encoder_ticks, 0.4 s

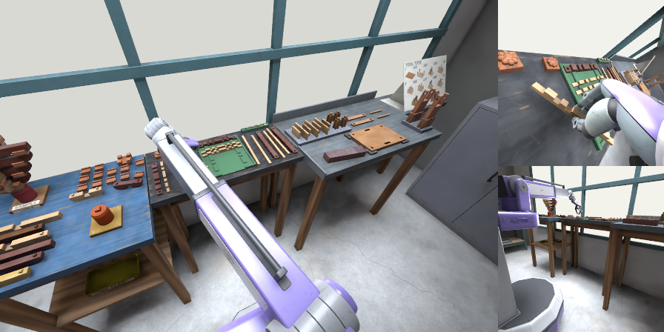R joints -15 97 223 -35 -90 71, 780 92 881, -8 -1 -100, 51 -86 -3, 7, tips 15 36 122, 24 58 122, 6 58 123, -8 29 65, -17 31 56. Torso joints 501. Base. Camera 32 138 1487, 67 -30 -68, -41 -91 0
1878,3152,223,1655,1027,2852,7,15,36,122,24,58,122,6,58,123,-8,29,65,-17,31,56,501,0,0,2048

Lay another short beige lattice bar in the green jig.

1976,3162,184,1779,1177,2495,0,16,49,117,23,52,120,5,52,120,-8,29,63,-16,31,58,502,0,0,2048
